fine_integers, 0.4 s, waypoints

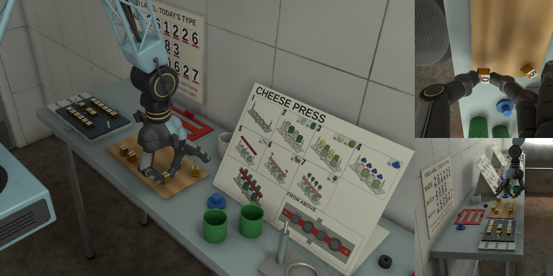R 486 -69 64, 5 0 -100, 100 -7 5, 12, tips 0 -19 175, 30 108 170, 0 17 178, -30 115 165. Camera -25 -728 735, 59 58 -56, 71 -71 1
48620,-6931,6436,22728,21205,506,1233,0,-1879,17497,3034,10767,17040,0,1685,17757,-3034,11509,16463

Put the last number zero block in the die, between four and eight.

50157,1780,11088,22733,21213,480,30,0,186,16620,3034,10891,16917,0,-1617,16055,-3034,10231,17316
